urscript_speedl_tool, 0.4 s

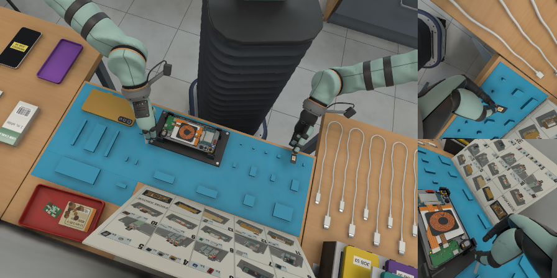R -95 658 277, 11 99 2, 11 1 -99, 12, tips 12 22 104, 13 56 106, 6 37 62. L 292 684 238, -45 6 -89, 5 -99 -9, 0, tips 14 -35 104, 15 -44 105, 5 -38 52. Base. Camera 724, 7 93 36, 100 -8 0

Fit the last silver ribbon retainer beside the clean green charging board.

speedl(in_tool([-0.081, -0.008, 0.071, 0.01, -0.03, -0.20]), a=5) # right
rq_move(217) # right
set_thumb([0.000, 0.000, 0.000]) # right
set_index([0.000, 0.000, 0.000]) # right
set_middle([0.000, 0.000, 0.000]) # right
speedl(in_tool([0.000, 0.000, 0.000, 0.00, 0.00, 0.00]), a=5) # left
rq_move(255) # left
set_thumb([0.000, 0.000, 0.000]) # left
set_index([0.000, 0.000, 0.000]) # left
set_middle([0.000, 0.000, 0.000]) # left
set_base([0.000, 0.000, 0.000])
